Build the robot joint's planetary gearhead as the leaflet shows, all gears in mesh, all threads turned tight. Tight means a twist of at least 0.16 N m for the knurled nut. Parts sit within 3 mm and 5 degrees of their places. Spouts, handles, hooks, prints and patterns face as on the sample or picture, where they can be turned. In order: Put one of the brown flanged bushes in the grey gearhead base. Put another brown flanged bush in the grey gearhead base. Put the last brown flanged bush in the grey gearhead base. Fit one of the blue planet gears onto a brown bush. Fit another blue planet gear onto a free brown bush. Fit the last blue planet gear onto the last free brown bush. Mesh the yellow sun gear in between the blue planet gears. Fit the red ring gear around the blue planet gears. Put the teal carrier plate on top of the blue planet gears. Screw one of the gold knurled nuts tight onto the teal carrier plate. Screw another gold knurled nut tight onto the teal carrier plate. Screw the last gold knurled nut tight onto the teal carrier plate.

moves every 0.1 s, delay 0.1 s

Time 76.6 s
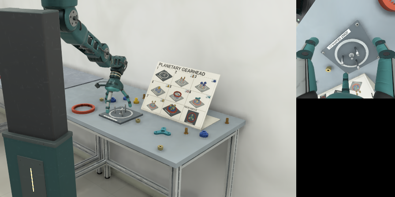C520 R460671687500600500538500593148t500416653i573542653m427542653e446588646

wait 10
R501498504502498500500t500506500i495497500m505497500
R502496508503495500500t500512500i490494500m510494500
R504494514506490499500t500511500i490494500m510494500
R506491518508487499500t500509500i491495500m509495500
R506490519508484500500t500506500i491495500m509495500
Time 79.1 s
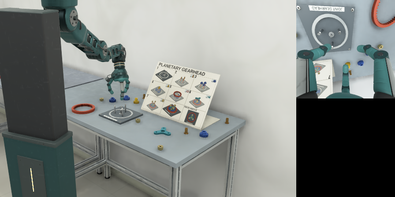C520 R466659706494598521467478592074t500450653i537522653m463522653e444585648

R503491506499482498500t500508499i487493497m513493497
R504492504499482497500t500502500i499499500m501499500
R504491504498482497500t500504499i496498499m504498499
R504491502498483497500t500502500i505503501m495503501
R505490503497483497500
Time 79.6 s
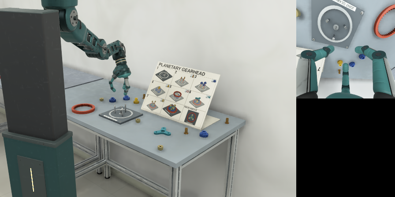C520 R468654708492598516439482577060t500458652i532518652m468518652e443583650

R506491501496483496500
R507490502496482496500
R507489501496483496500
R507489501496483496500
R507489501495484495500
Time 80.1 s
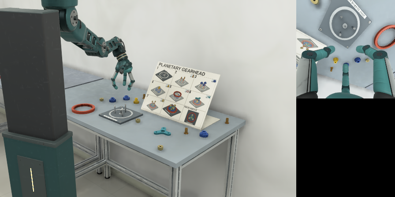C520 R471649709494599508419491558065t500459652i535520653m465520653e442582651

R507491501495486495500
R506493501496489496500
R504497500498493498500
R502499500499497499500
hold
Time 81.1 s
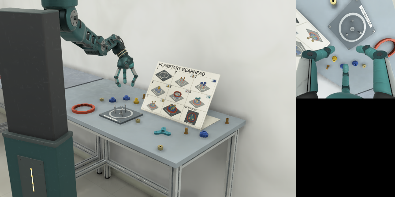C520 R474645709500600500407500537065t500459652i535520653m465520653e441580652

B539501527
R500504506 B551502535
B559502541
B565502542
B566503544
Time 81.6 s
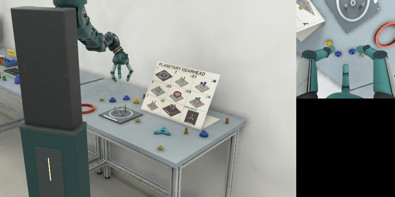C520 R465646738500600500404500527065t500459652i535520653m465520653e438580674

B566503545
B561503541
B554502535
B544501529
B532501520
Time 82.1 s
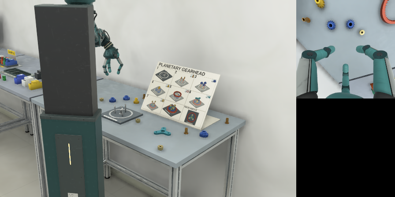C520 R448646774500600499401500513065t500459652i535520653m465520653e431580707

B518501512
R501497495
hold
hold
hold
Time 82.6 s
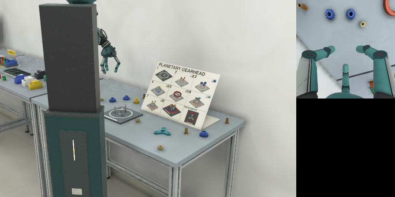C520 R444645779500600500400500510065t500459652i535520653m465520653e428581716

hold
R500502503
hold
hold
hold
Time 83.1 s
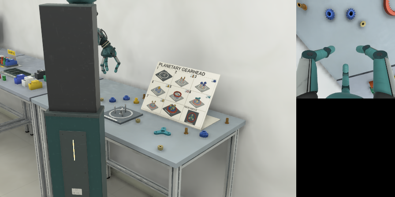C520 R444646780500600500400500510065t500459652i535520653m465520653e428580716

hold
hold
R500500501e500508499
Re500514499
Re500518499
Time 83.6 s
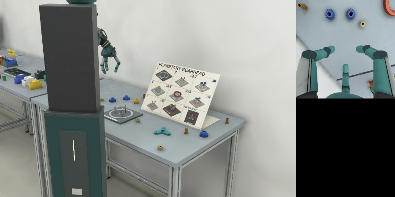C520 R444645780500600500400500510065t500459652i535520653m465520653e428581716

Re500517500
Re500519500
R500499500e500519501
Re500519501
Re500517502
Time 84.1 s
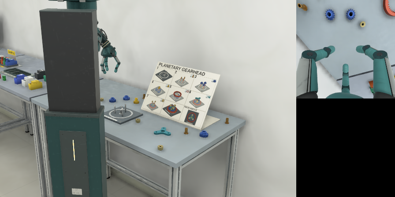C520 R444645780500600500400500510065t500459652i535520653m465520653e428591716

Re500516502
Re500515503
R500500500e500515503
Re500513503
Re500510502
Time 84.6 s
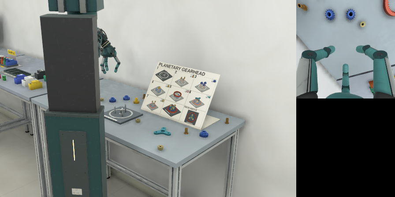C520 R444645780500600500400500510065t500459652i535520653m465520653e428600717

R500500500
R500501500e500504501
hold
hold
hold
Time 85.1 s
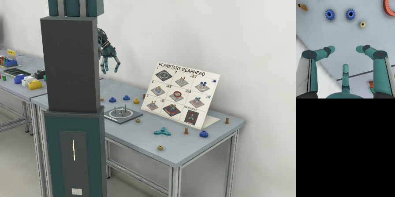C520 R444646780500600500400500510065t500459652i535520653m465520653e428603717

hold
R507503498500499500500
R515507497500497500500
R529513495500494500500
R539517494500492500500
R546520492500490500500
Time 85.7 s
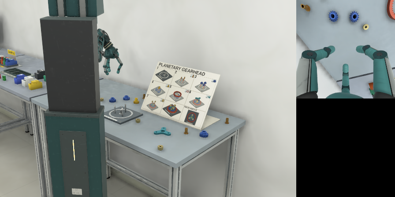C520 R450648779500600500400500505065t500459652i535520653m465520653e431606716

R548520492500490500500
R548521491500490500500
R547521492500490500500
R547521491500490500500
R548521492501490500500
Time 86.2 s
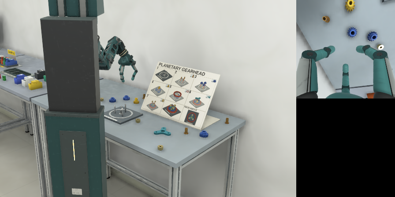C520 R474659774500600499401500488065t500459652i535520653m465520653e444615709

R547523492501490500500
R544524492501491499500
R535526494500493499500
R524525496500495500500
R512518498
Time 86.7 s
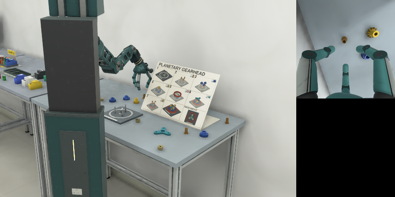C520 R496671770500600499404500472065t500459652i535520653m465520653e455618704

R504511499
R500505500501500499500
R500501500
hold
R500500500
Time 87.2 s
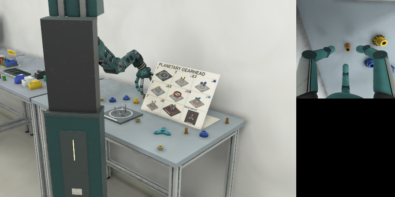C520 R500676769500600500405500469065t500459652i535520653m465520653e457618703

hold
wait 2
R501499496
R502499492
R503499492
R502500494
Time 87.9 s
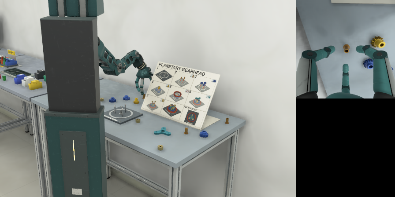C520 R500676767500600500405500469065t500459652i535520653m465520653e457619701

hold
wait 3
R500500500
hold
hold
R500507500t500505500i495497500m505497500
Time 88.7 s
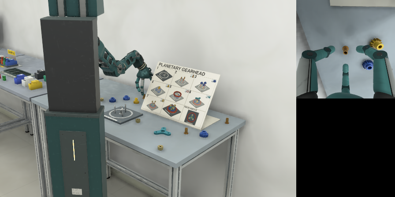C520 R500676766500600500405500469065t500459652i535520653m465520653e457621700

R500514500t500511500i490494500m510494500
R500516500t500512500i489494500m511494500
R500513501t500512500i489494500m511494500
R500507500t500512500i489494500m511494500
R500503500t500512500i489494500m511494500
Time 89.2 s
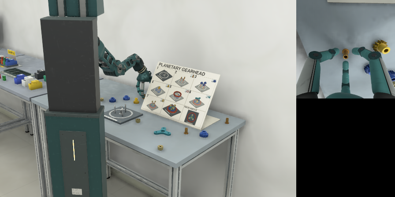C520 R500682766500600500405500469037t500474652i523513653m477513653e457621700

Rt500512500i489494500m511494500
Rt500503499i495497498m505497498
Rt500501500i498499499m502499499
Rt500501500i498499499m502499499
Rt500506499i494496498m506496498
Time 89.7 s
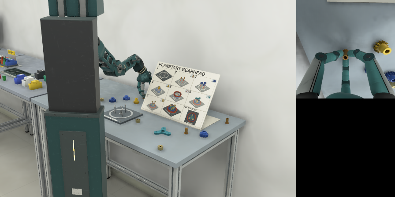C520 R501682766500600500405500469014t500484652i513508652m487508652e457621700

R500498500t500509496i490494495m510494495
R500491500t500509495i489494494m511494494
R499482500t500508496
R495468499500498500500
R488459496499495500500
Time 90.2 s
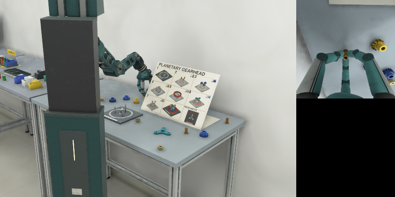C520 R500677766500600500405500469009t500487652i511507652m489506651e457621700

R474462491499491500500
R462474485499487500500
R460487474500488500500
R465496463500492501500
R474500453
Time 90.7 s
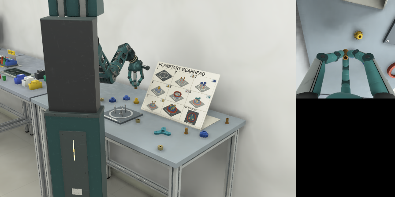C520 R485663758501600500411501454010t500487652i511506651m489506651e450629694

R482501448499500501500
R489501445499503500500
R492501444499506500500
R495501444499507500500
R496501445499507501500
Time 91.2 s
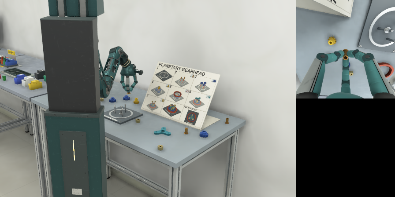C520 R477663732501600501410501457010t500487652i511506651m489506651e443643675

R497501445499507501500
R497502446499507500500
R497504452499506500500
R497505461499505500500
R498506476499504500500
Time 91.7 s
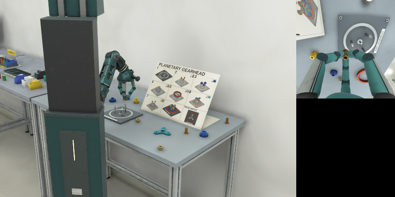C520 R474664705500600501406500467010t500487652i511506651m489506651e437649655

R499506489
R500504497
hold
hold
R500500500
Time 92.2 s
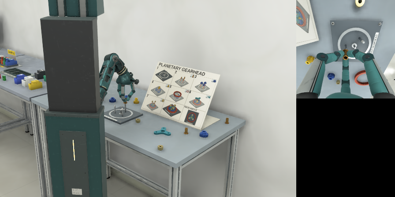C520 R474666700500600500405500469009t500487652i511506651m489506651e435650649

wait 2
R500501500
R500503500
R500504500
R500506500
R500508500
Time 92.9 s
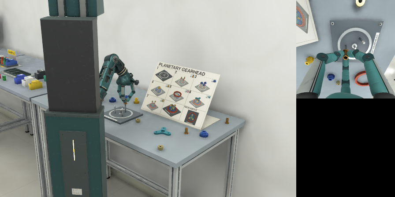C520 R474667701500600500405500469009t500487652i511506651m489506651e435650649

R499510499
R499511500
R500513500
R500515500
R500516500
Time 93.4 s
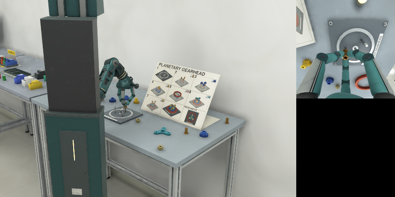C520 R474673700500600500405500469010t500487652i511506651m489506651e433651645

R500515500
R500513500
R500510500
R500506500
hold
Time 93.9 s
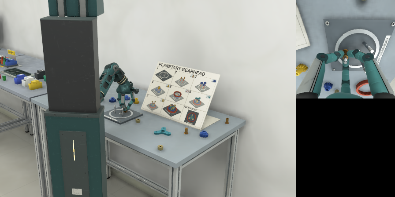C520 R474680700500600500405500469009t500487652i511506651m489506651e431651642

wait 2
Rt500504499i495497498m505497498
Rt500501500i499500500m501500500
Rt500499500i501500500m499500500
R500499500t500498500i501501500m499501500
R500495500t500498499i502501499m498501499
R500490500t500497499i502501499m498501499
R500484500t500492500i508504500m492504500
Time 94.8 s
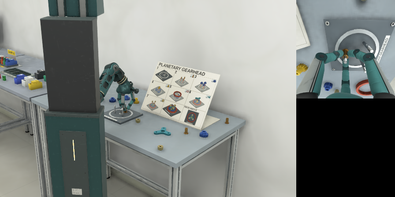C520 R474679700500600500405500469014t500484652i513508652m487508652e431651642

R502478498t500486501i512507501m488507501
R509471490500504500500t500483501i516509501m484509501
R519468478500509500500t500483500i516509501m484509501
R528477466500514500500
R534489459500517500500
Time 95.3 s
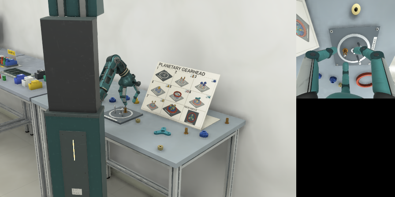C520 R479665694501600500403501477055t500463653i531518653m469518653e434651647

R536496455499518500500
R537498455499518500500
R537499456499518500500
R538500456499518500500
R538500455499518500500
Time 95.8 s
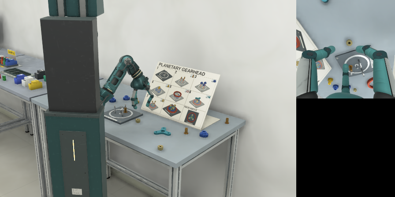C520 R497663671500600500400500509063t500460652i535520653m465520653e438650646

R538500455499519499500
R537500455499519499500
R537499456499518499500
R538499456499518499500
R538500456499518499500
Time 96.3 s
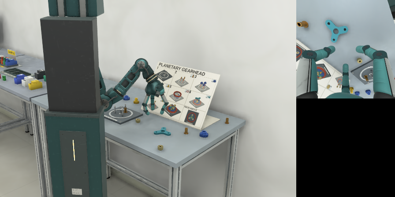C520 R515663648500600500408500540063t500460652i535520653m465520653e449649645

R538500455499518499500
R538499455500518500500
R537499455500519500500
R537499456499519499500
R536499458499518499500
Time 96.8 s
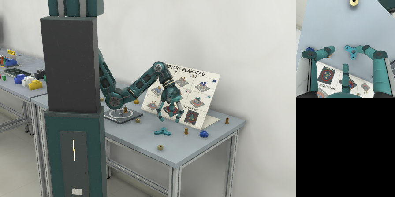C520 R534663625499600501426499568063t500460652i535520653m465520653e465644639

R533499461499516499500
R525499470499512499500
R516500481499507499500
R507500491
R502499498500502500500
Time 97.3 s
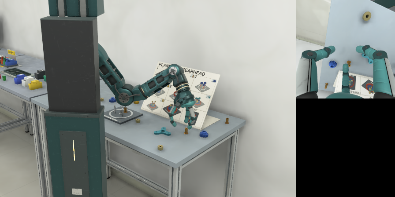C520 R547663609500600500443500582064t500460652i535520653m465520653e478636633

R500500501500501500500
R500500501
B500500501
B494500506
B484500516
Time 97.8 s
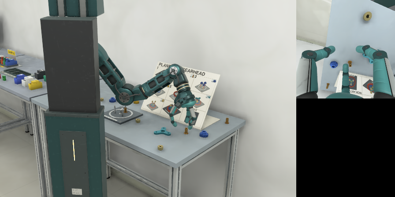C520 R547662609500600500443500582064t500460652i535520653m465520653e479636633

B472499531
R499500497 B462498550
B452496562
R500500499 B443495569
R500500500500499500500 B436494574
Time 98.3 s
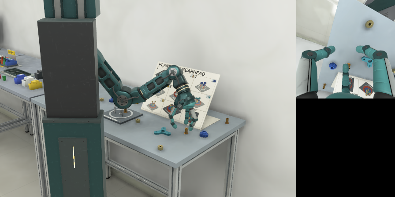C520 R546662604500600500436500577064t500460652i535520653m465520653e477636622

R501500500 B432493576
B430493577
B430493574
B431493570
B436493564
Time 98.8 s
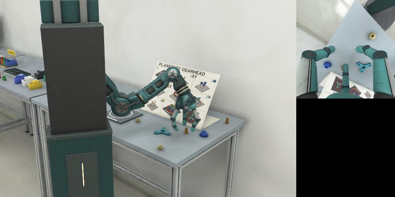C520 R546662600500600500418500558064t500460652i535520653m465520653e475636600

B443494555
B451495545
R500500501 B460496534
B471497524
B483497512
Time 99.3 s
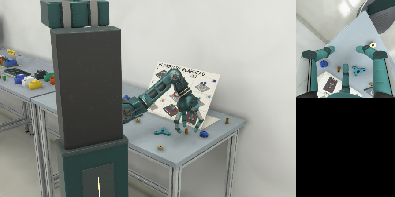C520 R548662596500600500408500540064t500460652i535520653m465520653e478636582

R499500501500501500500 B494497503
B497497504
B494497512
B488497520
B483497523
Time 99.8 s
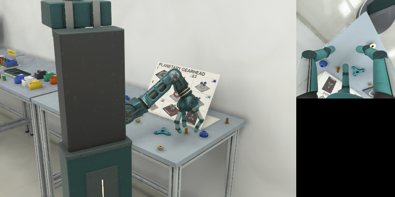C520 R548662597500600500407500536064t500460652i535520653m465520653e479636578

B478497526
R501500499 B473497529
B469497532
B466497536
B462497542
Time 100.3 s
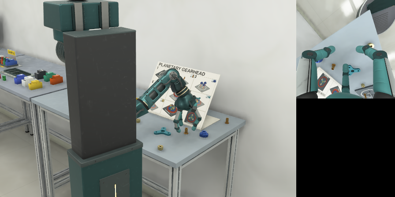C520 R546662599500600500403500524064t500460652i535520653m465520653e480636572

B459497547
B456497553
R500500500 B453497559
R500500501500499500500 B449497564
B447497569
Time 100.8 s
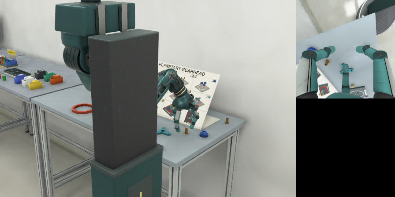C520 R544662602500600500400500500064t500460652i535520653m465520653e485636561

B445496574
B443496578
R500501500 B441496579
B440496580
B439496584
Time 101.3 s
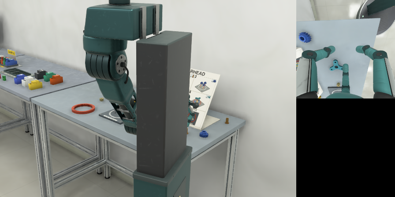C520 R540662604500600500404500471064t500460652i535520653m465520653e495636548

B439496585
R500500500 B439496586
B439495587
B439495587
B440495584
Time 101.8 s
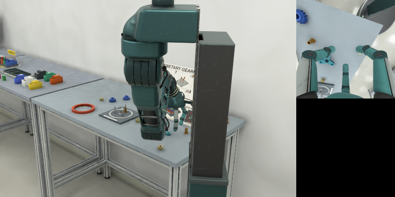C520 R534662605500600500418500442064t500460652i535520653m465520653e509636538

B442496582
B444496580
B445496578
B447496574
B450497570
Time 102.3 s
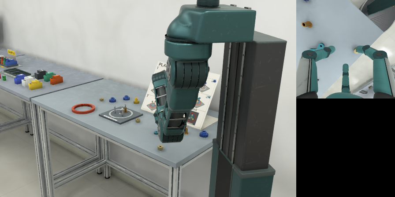C520 R528662605500600500439500421064t500460652i535520653m465520653e525636534

B453497566
B456497562
B460497557
B464498550
B467498544
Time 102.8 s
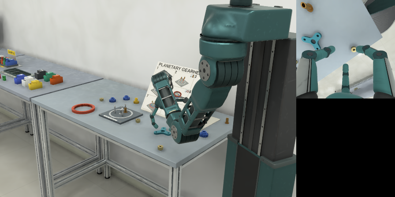C520 R525662604500600500458500409064t500460652i535520653m465520653e538636533

R500500500 B471499538
B475499532
B480499526
R499500500 B484499521
B489499515
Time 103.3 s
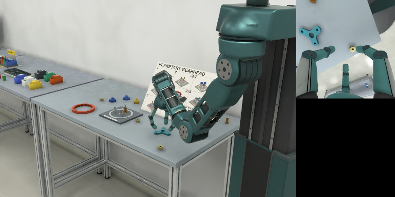C520 R523662603500600500472500404064t500460652i535520653m465520653e546636535

R500500500500501500500 B494499509
R500500500 B497499501
B493500489
B483500473
R502500501 B472501454
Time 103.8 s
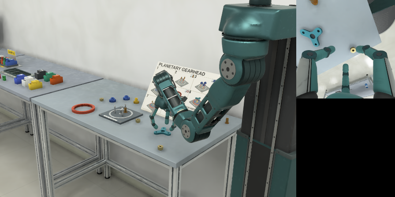C520 R525662604500600500471500404064t500460652i535520653m465520653e549636536

B463502436
R505500504 B457503424
R503500502 B455503420
B456504422
B459503427
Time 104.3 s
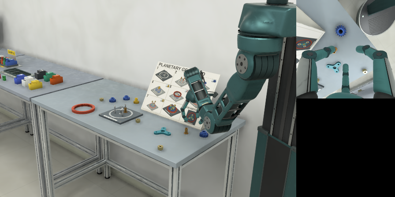C520 R562663624500600500454500411064t500460652i535520653m465520653e572636553

R499499498 B465503439
B475502455
B485502471
R496500499
R494500498
